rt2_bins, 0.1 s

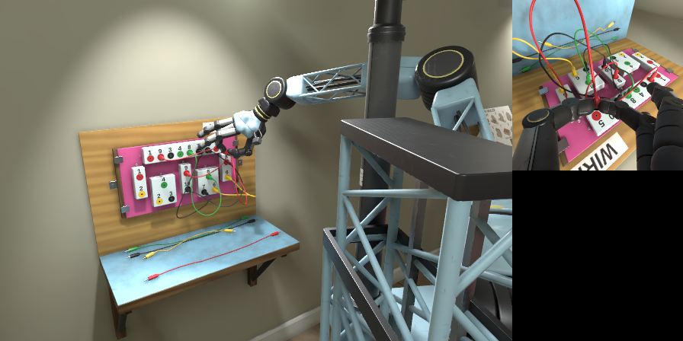R -353 769 1063, -66 26 -71, -75 -34 57, 4, tips 0 -17 159, 30 93 177, 0 11 161, -30 93 177. Base. Camera -343 -390 1342, 8 95 -29, 100 -9 -1

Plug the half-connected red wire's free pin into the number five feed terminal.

0 126 133 129 125 125 133 255 128 128 128 128 128 128 128 128 128 128 128 128 128 128 128
